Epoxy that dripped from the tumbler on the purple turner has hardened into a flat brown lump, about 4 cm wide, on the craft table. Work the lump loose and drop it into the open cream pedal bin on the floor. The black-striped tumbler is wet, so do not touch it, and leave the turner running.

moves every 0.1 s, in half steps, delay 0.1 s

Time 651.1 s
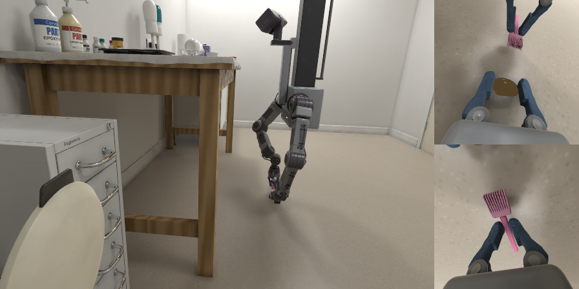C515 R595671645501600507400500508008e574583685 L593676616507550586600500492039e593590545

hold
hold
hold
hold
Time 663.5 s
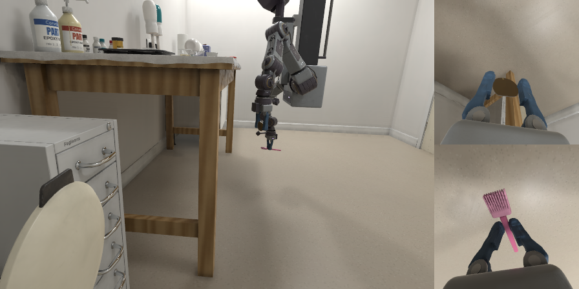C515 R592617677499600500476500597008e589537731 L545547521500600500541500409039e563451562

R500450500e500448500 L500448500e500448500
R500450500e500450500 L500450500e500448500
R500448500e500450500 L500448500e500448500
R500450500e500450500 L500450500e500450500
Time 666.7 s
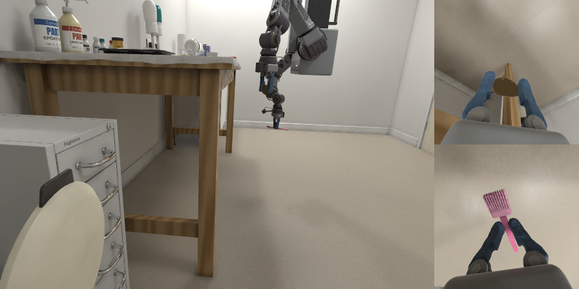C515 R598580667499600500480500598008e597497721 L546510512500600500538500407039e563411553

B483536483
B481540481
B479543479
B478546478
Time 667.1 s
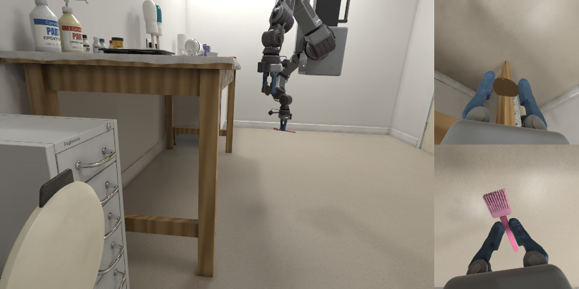C515 R606580651499600500485500599008e607497706 L546510499500600500533500406039e566411540

B476549477
B475553475
B474556474
B473558472
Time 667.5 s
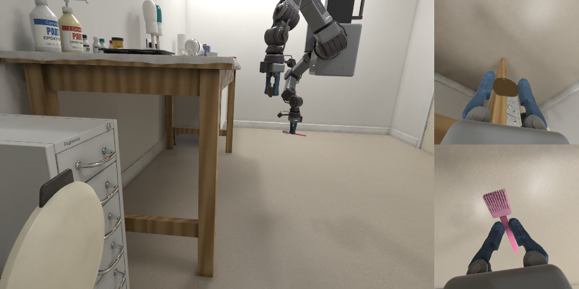C515 R616580630500600500491500600008e620497686 L545510483500600500527500404039e567411522

B471560471
B470563470
B470565470
B469567469
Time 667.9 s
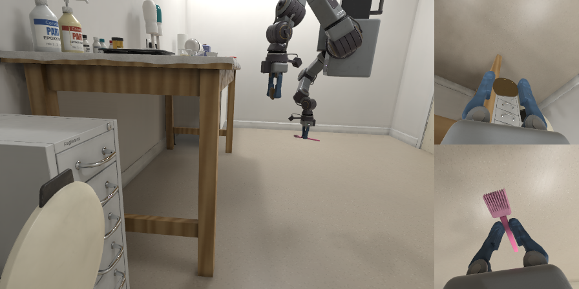C515 R625580604500600500500500600008e634497659 L543510463500600500518500402039e568411501

B468568468
B467569467
B467570467
B467571466
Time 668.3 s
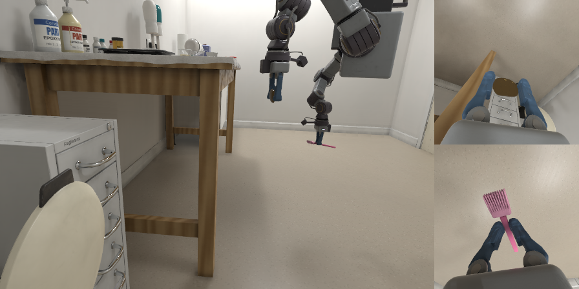C515 R633580573500600500509500600008e647497628 L538510441500600500509500400039e567411477

B467572466
B467572466
B467572466
B466572466
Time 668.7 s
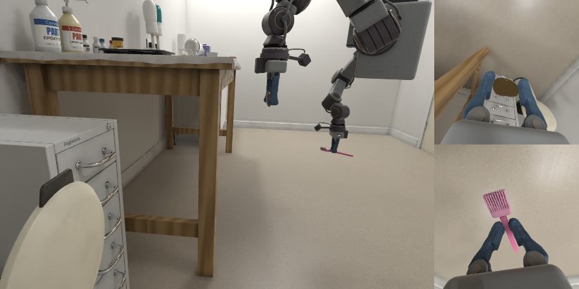C515 R638580541500600500519500598008e658497594 L530510418500600500499500400039e563411451

B466572466
B467571466
B468570467
L497500501 B468568468
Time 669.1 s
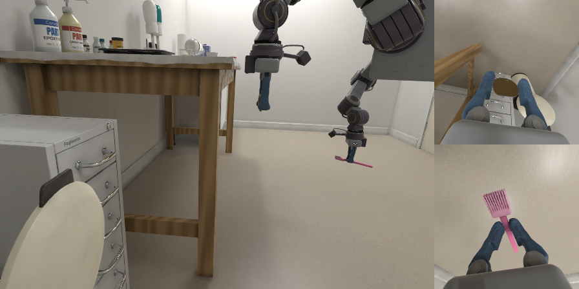C515 R640580508500600500528500596008e665497559 L521510396500600500490500401039e556411426

B468567468
B469566469
B470564470
B471562471
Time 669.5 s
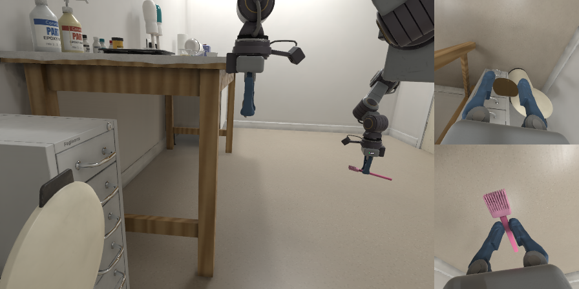C515 R640580477500600500537500593008e669497526 L510510377500600500481500402039e548411403

B472559471
B473557473
R499500502498500499500 B475554474
R499500502 B476551476
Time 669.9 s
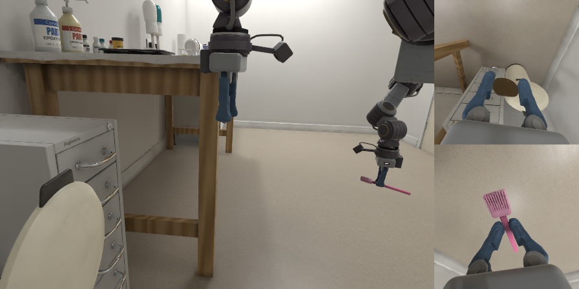C515 R636580451500600500544500590008e669497496 L499510361500600500473500404039e539411384

B477548477
B478545479
B480542480
B482538482
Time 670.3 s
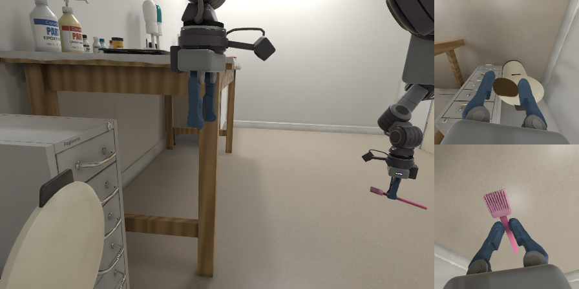C515 R632580429500600500550500587008e668497472 L490510349500600500466500406039e530411368

B483534483
B485531485
B487527487
B489523490
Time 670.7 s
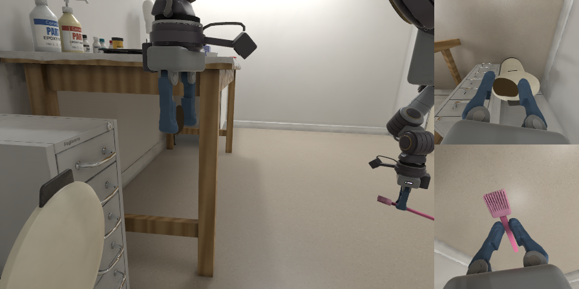C515 R628580414500600500554500584008e666497454 L482510341500600500462500407039e524411358

B490519491
B492515493
B495510495
B497506497
